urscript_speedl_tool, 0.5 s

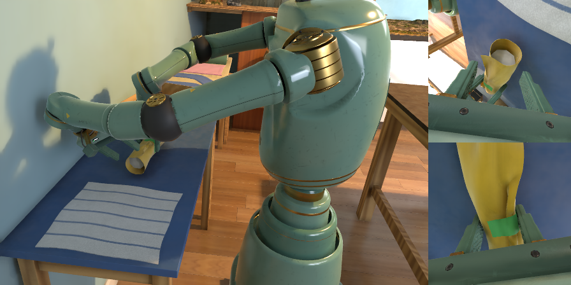R -178 505 966, -1 100 2, 98 1 -17, 47. L -221 461 845, 55 72 44, -83 54 15, 64. Base. Camera 555, 3 44 90, 100 -6 0

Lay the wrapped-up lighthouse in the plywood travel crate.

speedl(in_tool([0.013, -0.004, -0.080, 0.00, 0.00, 0.00]), a=5) # right
rq_move(166) # right
speedl(in_tool([0.017, 0.014, -0.009, -0.11, 0.08, 0.07]), a=5) # left
rq_move(113) # left
set_base([0.000, 0.000, 0.000])
